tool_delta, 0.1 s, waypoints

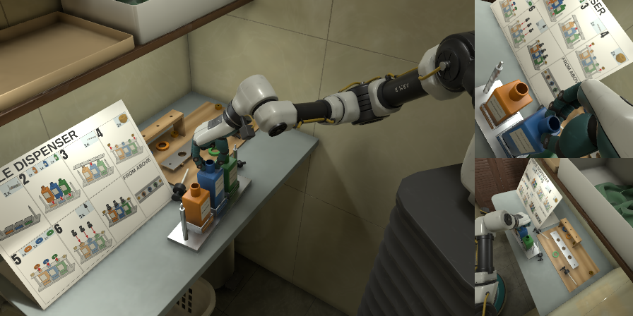R -67 652 773, -2 100 3, -100 -2 2, 15, tips 15 31 124, 24 63 125, 6 58 126, -10 43 56, -22 42 51. Base. Camera 808, 0 63 77, 100 0 0

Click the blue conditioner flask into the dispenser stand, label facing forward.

R500499515500500500486t501511496i499494498m500495497r500499500l500500500 B500500500
